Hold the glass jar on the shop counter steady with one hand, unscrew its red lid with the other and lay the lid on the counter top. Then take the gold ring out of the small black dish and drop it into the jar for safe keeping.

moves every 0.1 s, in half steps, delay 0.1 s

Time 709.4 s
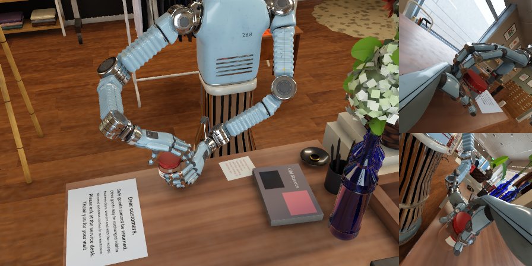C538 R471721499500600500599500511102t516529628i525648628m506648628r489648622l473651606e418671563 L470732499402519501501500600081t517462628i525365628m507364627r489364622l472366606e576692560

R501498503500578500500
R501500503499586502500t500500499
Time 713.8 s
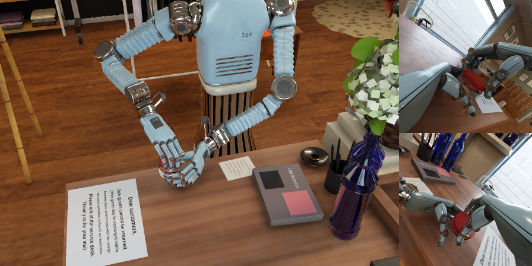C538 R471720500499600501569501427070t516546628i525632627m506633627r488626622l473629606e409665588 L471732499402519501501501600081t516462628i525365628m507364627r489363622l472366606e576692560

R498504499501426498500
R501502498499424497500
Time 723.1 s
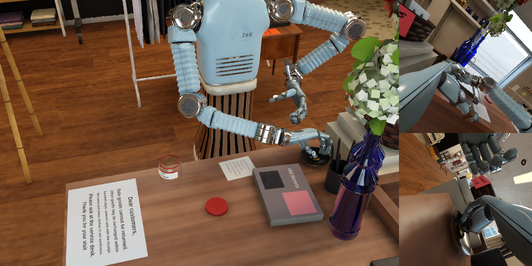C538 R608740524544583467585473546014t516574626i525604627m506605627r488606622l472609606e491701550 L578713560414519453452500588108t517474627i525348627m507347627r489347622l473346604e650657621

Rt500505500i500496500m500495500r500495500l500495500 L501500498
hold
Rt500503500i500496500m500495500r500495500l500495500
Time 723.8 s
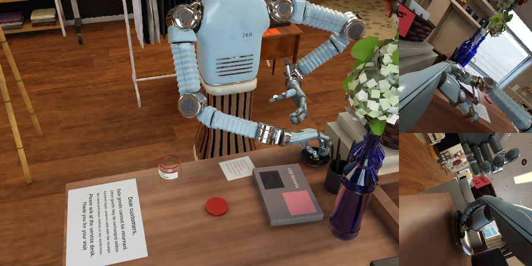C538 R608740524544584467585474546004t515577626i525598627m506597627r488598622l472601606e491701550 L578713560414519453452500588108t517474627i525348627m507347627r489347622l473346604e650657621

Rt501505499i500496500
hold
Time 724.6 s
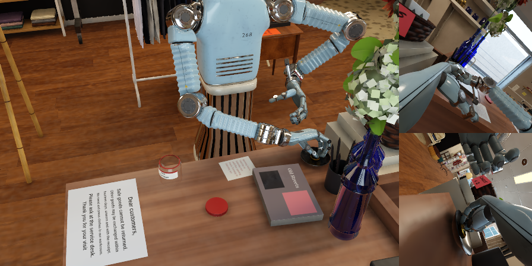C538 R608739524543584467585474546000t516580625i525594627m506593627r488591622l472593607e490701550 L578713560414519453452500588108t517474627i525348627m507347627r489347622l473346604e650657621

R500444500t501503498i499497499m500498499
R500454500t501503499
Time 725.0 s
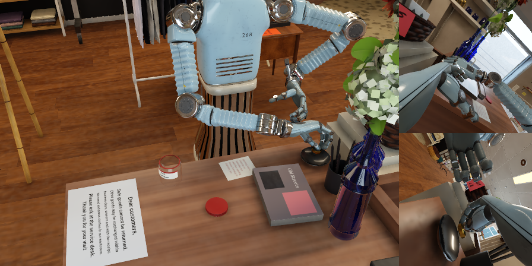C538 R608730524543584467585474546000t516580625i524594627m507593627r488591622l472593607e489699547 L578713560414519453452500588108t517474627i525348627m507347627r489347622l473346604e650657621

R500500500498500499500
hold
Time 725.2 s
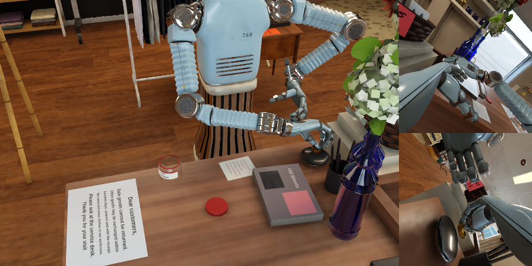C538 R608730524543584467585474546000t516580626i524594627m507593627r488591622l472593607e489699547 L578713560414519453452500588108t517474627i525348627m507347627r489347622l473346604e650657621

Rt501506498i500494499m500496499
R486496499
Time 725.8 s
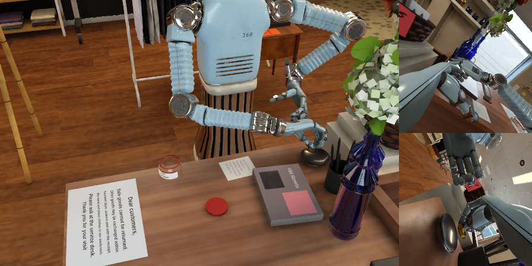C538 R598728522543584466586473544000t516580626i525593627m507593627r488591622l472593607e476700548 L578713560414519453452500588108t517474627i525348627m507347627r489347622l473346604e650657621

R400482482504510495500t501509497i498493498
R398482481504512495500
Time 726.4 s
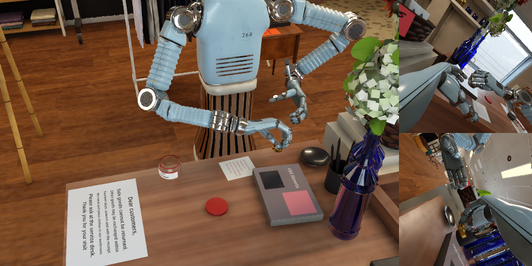C538 R567722517544582464589467532000t516581626i525593628m507593628r488591622l472593607e452698557 L578713560414519453453500588108t517474627i525348627m507347627r489347622l473346604e650657620

R398484480506514496500
R398482480506516496500
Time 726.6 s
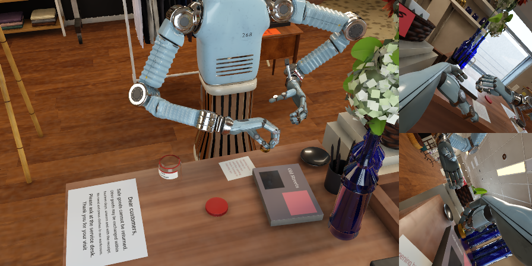C538 R553720514544582463589463526000t516581626i525593628m507593628r488591622l472593607e440695564 L578713560414519453452500588108t517474627i525348627m507347627r489347622l473346604e650657620

R398482481505516493500
R398484481505514493500
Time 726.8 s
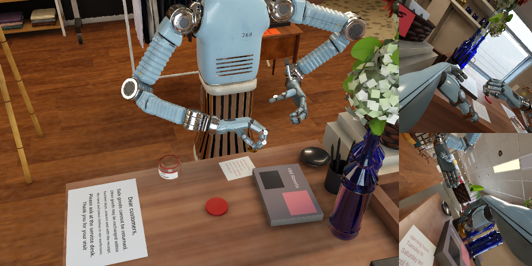C538 R542717512543582462590461520000t516581625i525593628m507593628r488591622l472593607e433693571 L578713560414519453452500588108t517474627i525348627m507347627r489347622l473346604e650657621

R398484480505514493500
R398484480505516493500
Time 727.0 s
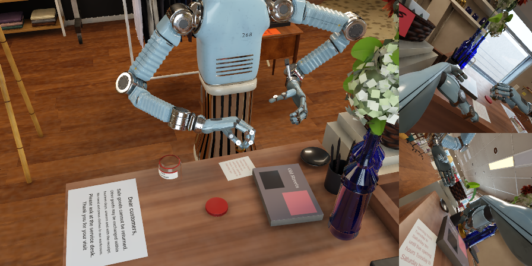C538 R530715510544581461590459514000t516581625i525593628m507593628r488591622l472593607e429691577 L578713560414519453452500588108t517474627i525348627m507347627r489347622l473346604e650657621

R397484479505516493500
R397482479506514496500
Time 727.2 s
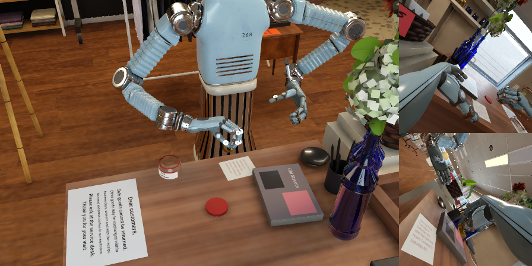C538 R519713508543581460589456508000t516581625i525593628m507593628r488591622l472593607e425690583 L578713560414519453452500588108t517474627i525348627m507347627r489347622l473346604e650657620

R398482480506514496500e472476534
R397486479504514495500e475478531
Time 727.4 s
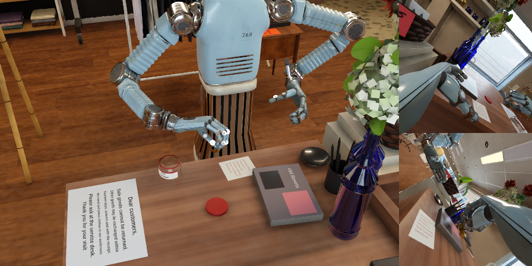C538 R511712506543581460589455504000t516581625i525593628m507593628r488591622l472593607e424688585 L578713560414519453452500588108t517474627i525348627m507347627r489347622l473346604e650657620

R397488479504512495500e482482525
R397494479504512495500e488486519
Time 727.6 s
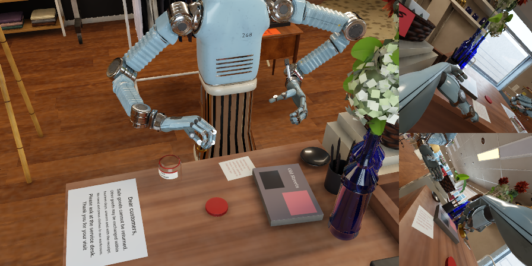C538 R497710503542581459588453498000t516581625i525593628m507593628r488591622l472593607e420685589 L578713560414519453452500588108t517474627i525348627m507347627r489347622l473346604e650657621

R398502480504510495500e491490512
R414516484503508497500e497498503
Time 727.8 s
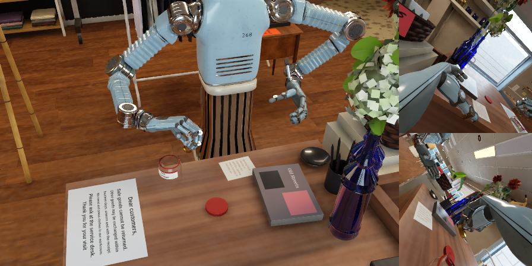C538 R488709502542580458587451495000t516581625i525593628m507593628r488591622l472593607e419684590 L578713560414519453452500588108t517474627i525348627m507347627r489347622l473346604e650657621

R439536487501506498500e505508498
R465544491
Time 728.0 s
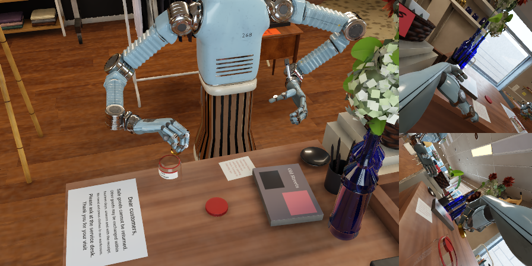C538 R478710500542580458586450492000t516581625i525593628m507593628r488591622l472593607e419684591 L578713560414519453452500588108t517474627i525348627m507347627r489347622l473346604e650657621

R486538497
R496526499t501504499i499496499m499497499
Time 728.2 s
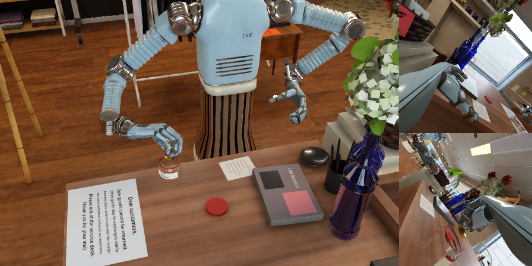C538 R474715499543580457586449491000t516581625i525593628m507593628r488591622l472593607e420685590 L578713560414520453452500588108t517474627i525348627m507347627r489347622l473346604e650657621

R500512500t500499500i500499500m500499500
Ri500502500m500502500r500502500l500502500
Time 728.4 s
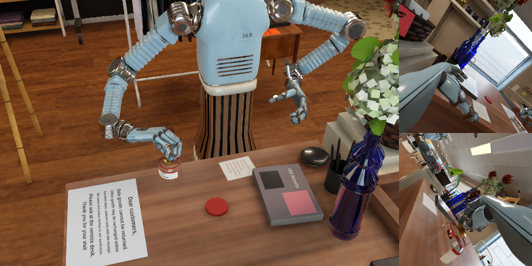C538 R474718499542580457586450491000t516580626i525593628m507593628r488591622l472593607e421687590 L578713560414519453452500588108t517474627i525348627m507347627r489347622l473346604e650657621

Rt500495500i500504500m500505500r500505500l500505500
R500500500t500493500i501512499m500512499r500511500l500512500
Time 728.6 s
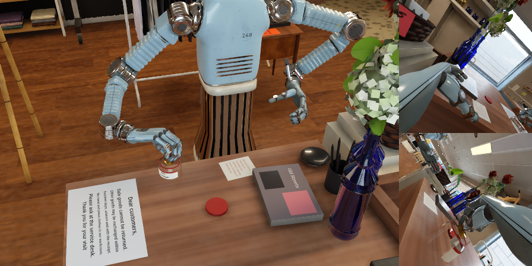C538 R474719499542580457586450491000t515579626i525595628m507594628r488592622l472594607e421687590 L578713560414519453452500588108t517474627i525348627m507347627r489347622l473346604e650657621

Rt500488502i501515500m500514500r500516500l500512501
Rt501496502i500514499m500510500r500511500l500511500
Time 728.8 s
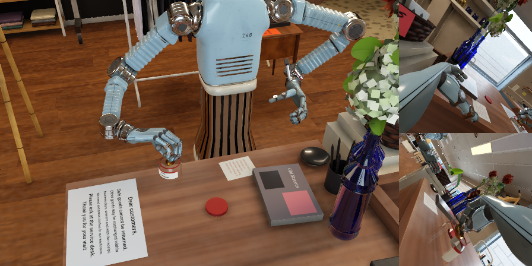C538 R474719499542580457586450491006t516576626i525598628m507598628r488596622l472598607e421687590 L578713560414519453452500588108t517474627i525348627m507347627r489347622l473346604e650657621

Rt501498500i499510500m500504500r500507500l500507499
Ri499500500r500502500
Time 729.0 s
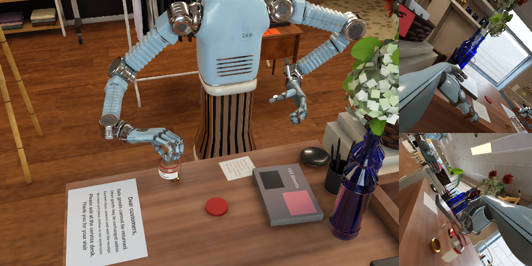C538 R474719499542580457586450491022t516569627i526609627m507607628r488606622l472606607e421687590 L578713560414519453452500588108t517474627i525348627m507347627r489347622l473346604e650657621

Ri500496501
Ri500495500
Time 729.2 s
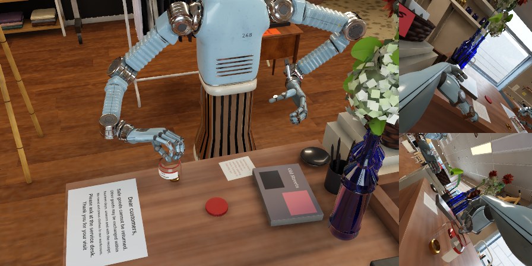C538 R474719499542580457586450491022t516571626i525611627m507608627r488608622l472610606e421687590 L578713560414519453452500588108t517474627i525348627m507347627r489347622l473346604e650657621

hold
hold
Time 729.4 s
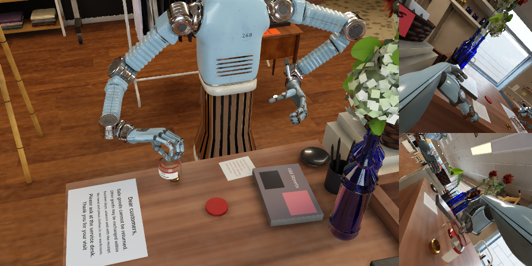C538 R474719499542580457586450491021t516570626i525608627m507608627r488608622l472610606e421687590 L578713560414519453452500588108t517474627i525348627m507347627r489347622l473346604e650657621

R498474499t500496503i500510500m500510500r500510500l501510500
R490448498t499482502i500515500m500515500r500514500l501515500
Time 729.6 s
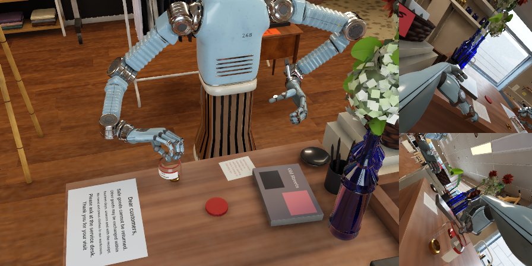C538 R474717499542580457586450491023t516570627i525610627m507610627r488610623l472612606e421686590 L578713560414519453452500588108t517474627i525348627m507347627r489347622l473346604e650657621

R466440493t500487501r500513500
R440444487t500494499i500506500e475462486
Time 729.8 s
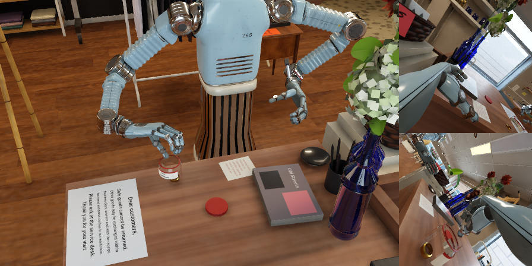C538 R472711499542580457586450491042t516561629i525619627m507619628r488619623l473622606e420685590 L578713560414519453452500588108t517474627i525348627m507347627r489347622l473346604e650657621

R419456481t500499498l500502500e477462476
R410468478e483468467
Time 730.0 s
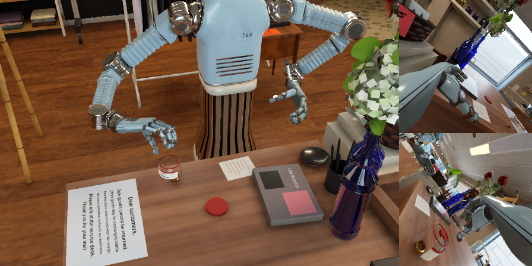C538 R462705496542580457586450491049t516557628i525622627m507622627r488623623l473625606e416678587 L578713560414519453452500588108t517474627i525348627m507347627r489347622l473346604e650657621

R414478477t500499499
R424482481
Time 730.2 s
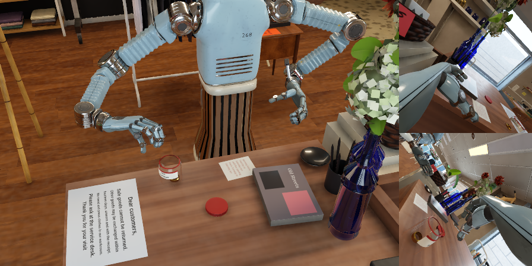C538 R454702494542580457586450491049t516556628i525622627m507622627r488623623l473626606e415677585 L578713560414519453452500588108t517474627i525348627m507347627r489347622l473346604e650657621

R441488486
R457492490
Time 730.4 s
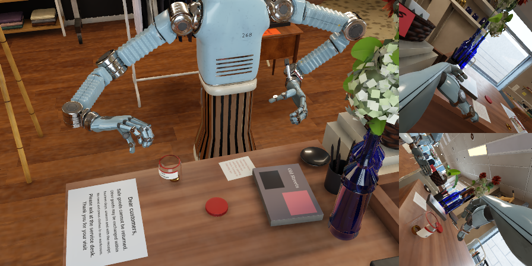C538 R446701492543580457586449491050t516556628i525622627m507622627r488623623l473626606e414675581 L578713560414519453452500588108t517474627i525348627m507347627r489347622l473346604e650657621

R477496493
hold
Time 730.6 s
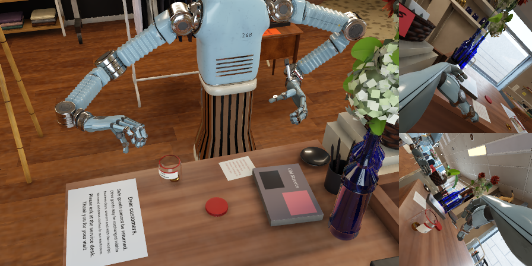C538 R442700491542580457586449491050t516556628i525622627m507622627r488623623l473626606e414673578 L578713560414519453452500588108t517474627i525348627m507347627r489347622l473346604e650657621

hold
hold
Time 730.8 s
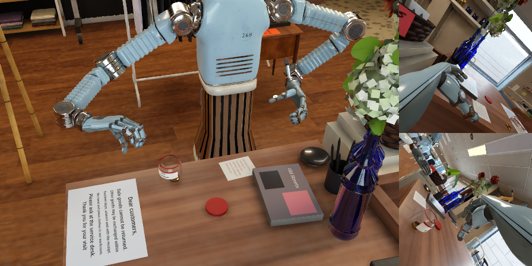C538 R442700491542580457586450491050t516556628i525622627m507622627r488623623l473626606e414673577 L578713560414519453452500588108t517474627i525348627m507347627r489347622l473346604e650657621

hold
hold
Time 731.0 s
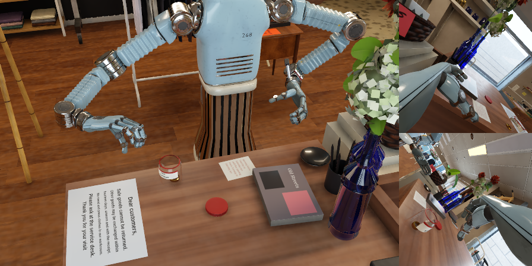C538 R442700491542580457586450491050t516556628i525622627m507622627r488623623l473626606e414673578 L578713560414519453452500588108t517474627i525348627m507347627r489347622l473346604e650657621

hold
hold
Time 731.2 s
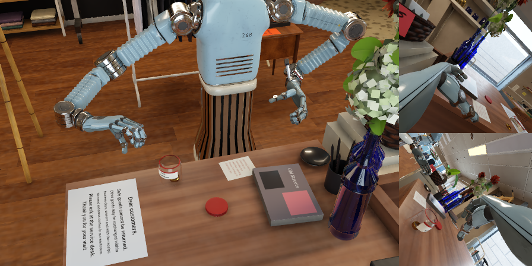C538 R442700491542580457586450491050t516556628i525622627m507622627r488623623l473626606e414673578 L578713560414519453452500588108t517474627i525348627m507347627r489347622l473346604e650657621

hold
hold
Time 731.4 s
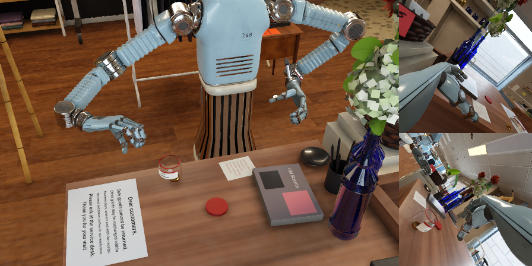C538 R442700491542580457586450491050t516556628i525622627m507622627r488623623l473626606e414673578 L578713560414519453452500588108t517474627i525348627m507347627r489347622l473346604e650657621

hold
hold
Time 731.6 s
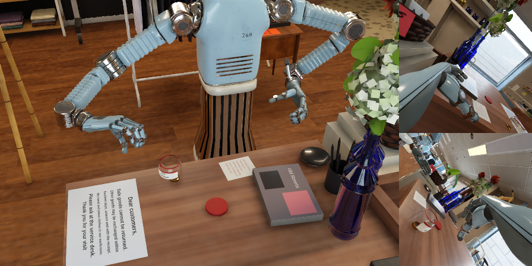C538 R442700491542580457586450491050t516556628i525622627m507622627r488623623l473626606e414673578 L578713560414519453452500588108t517474627i525348627m507347627r489347622l473346604e650657621

done
